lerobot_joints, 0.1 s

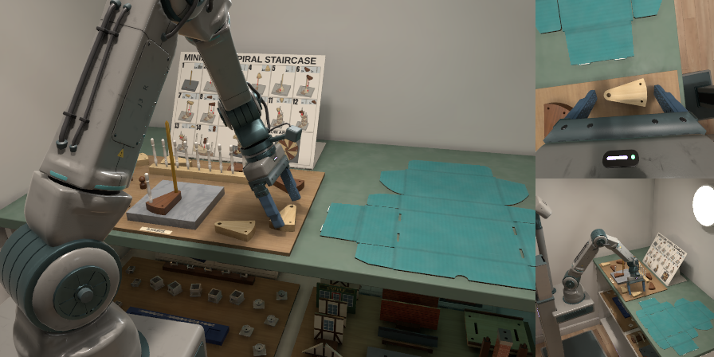R joints 31 28 22 116 -49 48 -58, 486 -192 40, -5 -41 -91, -99 11 0, 104. Torso joints 471. Camera -319 -362 511, 87 22 -44, 23 -97 -3
{"j1.pos": 30.9, "j2.pos": 27.7, "j3.pos": 21.8, "j4.pos": 115.6, "j5.pos": -49.0, "j6.pos": 47.8, "j7.pos": -58.5, "grip.pos": 95, "t1.pos": 471.3}

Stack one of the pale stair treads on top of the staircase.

{"j1.pos": 30.2, "j2.pos": 29.1, "j3.pos": 20.9, "j4.pos": 116.0, "j5.pos": -50.5, "j6.pos": 46.5, "j7.pos": -56.7, "grip.pos": 95, "t1.pos": 471.4}
